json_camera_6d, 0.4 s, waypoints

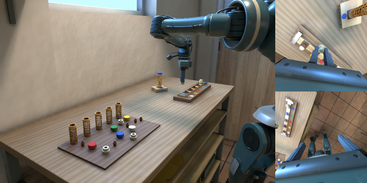R 661 -323 1112, 0 96 29, 100 -3 9, 110. L 259 -67 1242, 1 96 29, 9 -29 95, 18. Base. Camera 392, 0 -96 -29
{"right": {"position": [0.661, -0.323, 1.112], "rotation": [-0.094, -0.292, 0.952, 0.996, -0.027, 0.090], "gripper": 0.110}, "left": {"position": [0.259, -0.067, 1.242], "rotation": [-0.996, -0.019, 0.086, 0.088, -0.293, 0.952], "gripper": 0.018}, "base": [0.000, 0.000, 0.000]}

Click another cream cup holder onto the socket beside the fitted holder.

{"right": {"position": [0.661, -0.323, 1.112], "rotation": [-0.094, -0.292, 0.952, 0.996, -0.026, 0.090], "gripper": 0.110}, "left": {"position": [0.338, -0.090, 1.301], "rotation": [-0.996, -0.019, 0.087, 0.089, -0.297, 0.951], "gripper": 0.015}, "base": [0.000, 0.000, 0.000]}
